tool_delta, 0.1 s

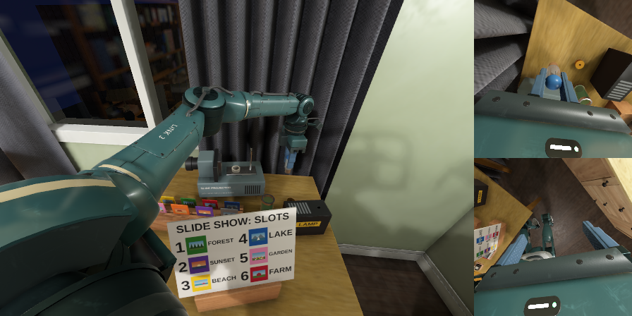R 412 89 -18, 0 100 0, 75 0 -66, 110. L 185 380 531, 1 100 1, 6 1 -100, 26. Base. Head 41 34. Camera 503, 0 56 83, 100 0 0

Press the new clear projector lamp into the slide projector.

R500500500 L494499451500500500491 B500500500
